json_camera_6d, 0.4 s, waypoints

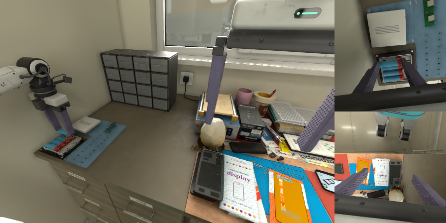R 141 25 227, 0 85 53, -89 -25 39, 128. L -436 76 581, -4 84 54, 94 21 -26, 64. Base. Camera 429, 0 -84 -53
{"right": {"position": [0.141, 0.025, 0.227], "rotation": [-0.459, 0.475, -0.751, -0.888, -0.246, 0.388], "gripper": 0.128}, "left": {"position": [-0.436, 0.076, 0.581], "rotation": [0.329, -0.505, 0.798, 0.944, 0.209, -0.257], "gripper": 0.064}, "base": [0.000, 0.000, 0.000]}

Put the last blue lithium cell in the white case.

{"right": {"position": [0.141, 0.025, 0.226], "rotation": [-0.459, 0.475, -0.751, -0.888, -0.246, 0.388], "gripper": 0.128}, "left": {"position": [-0.436, 0.086, 0.588], "rotation": [0.331, -0.503, 0.798, 0.943, 0.212, -0.257], "gripper": 0.058}, "base": [0.000, 0.000, 0.000]}
